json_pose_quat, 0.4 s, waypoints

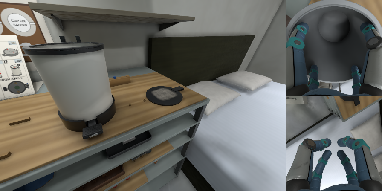R 423 -268 387, 21 1 -98, 69 -71 14, 21, tips 0 -17 123, 17 0 123, 0 17 123, -17 0 123. L 255 507 216, 0 1 -100, 89 45 1, 117, tips 0 66 125, 65 0 126, 0 -65 128, -65 0 126. Base. Head 0 32. Camera 166 0 274, 85 0 -52, 0 -100 0
{"right": {"position": [0.423, -0.268, 0.387], "rotation": [0.036, 0.919, 0.380, 0.099], "gripper": 0.021, "thumb": [0.000, -0.017, 0.123], "index": [0.017, 0.000, 0.123], "middle": [0.000, 0.017, 0.123], "ring": [-0.017, 0.000, 0.123]}, "left": {"position": [0.255, 0.507, 0.216], "rotation": [0.002, -0.522, -0.853, -0.006], "gripper": 0.117, "thumb": [0.000, 0.066, 0.125], "index": [0.065, 0.000, 0.126], "middle": [0.000, -0.065, 0.128], "ring": [-0.065, 0.000, 0.126]}, "base": [0.000, 0.000, 0.000], "head": [0.000, 0.550]}

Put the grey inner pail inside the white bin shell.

{"right": {"rotation": [0.037, 0.919, 0.380, 0.096], "thumb": [0.000, -0.018, 0.123], "middle": [0.000, 0.018, 0.123]}, "left": {"position": [0.285, 0.457, 0.286], "rotation": [-0.001, -0.556, -0.831, -0.009], "gripper": 0.126, "thumb": [0.000, 0.085, 0.117], "index": [0.096, 0.000, 0.108], "middle": [0.000, -0.089, 0.111], "ring": [-0.099, 0.000, 0.106]}, "base": [0.000, 0.000, -0.001]}
